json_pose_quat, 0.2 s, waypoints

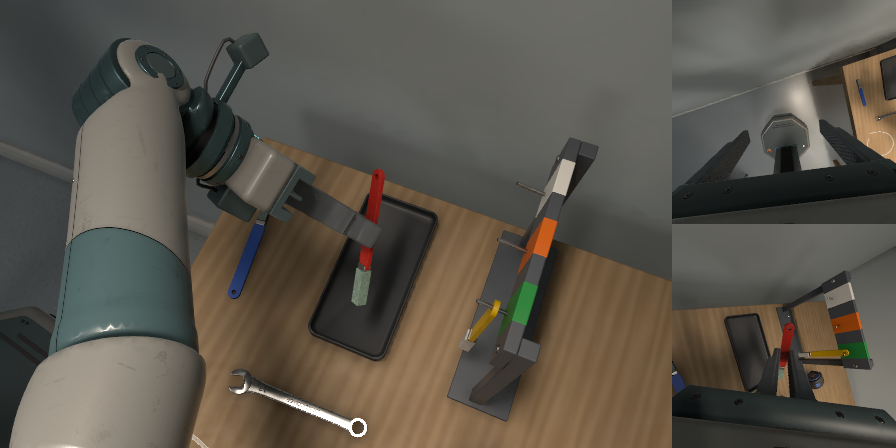R 544 -607 165, 28 -63 -72, -28 -77 57, 15. L 519 -60 411, 0 0 -100, 0 -100 0, 128. Camera 323 -740 732, 34 25 -91, 54 -84 -3
{"right": {"position": [0.544, -0.607, 0.165], "rotation": [0.326, 0.924, -0.089, 0.182], "gripper": 0.015}, "left": {"position": [0.519, -0.060, 0.411], "rotation": [0.001, -1.000, -0.001, 0.001], "gripper": 0.128}}

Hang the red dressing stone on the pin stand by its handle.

{"right": {"position": [0.560, -0.636, 0.162], "rotation": [0.324, 0.841, -0.343, 0.266], "gripper": 0.000}, "left": {"rotation": [0.000, -1.000, -0.001, 0.001]}}
